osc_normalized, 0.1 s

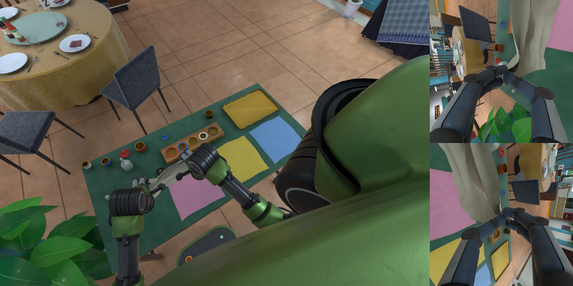R 439 -112 283, 76 12 -64, 65 0 76, 0, tips 0 1 144, 12 10 146, -12 14 143. L 438 70 284, 76 -12 -64, -64 -1 -77, 0, tips 0 14 142, 12 2 145, -12 -3 142. Base. Head -32 60. Camera 88 -35 1006, 42 -27 -87, -53 -85 0

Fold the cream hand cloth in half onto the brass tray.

[0.000, 0.000, 0.000, 0.000, 0.000, 0.000, 1.00, 0.000, 0.000, 0.000, 0.000, 0.000, 0.000, 0.000, 0.000, 0.000, 0.003, 0.000, -0.001, 0.000, 0.000, 0.000, 1.00, 0.000, 0.000, 0.000, 0.000, 0.000, 0.000, 0.000, 0.000, 0.000, -0.001, -0.168, 0.002, 0.000, 0.000]
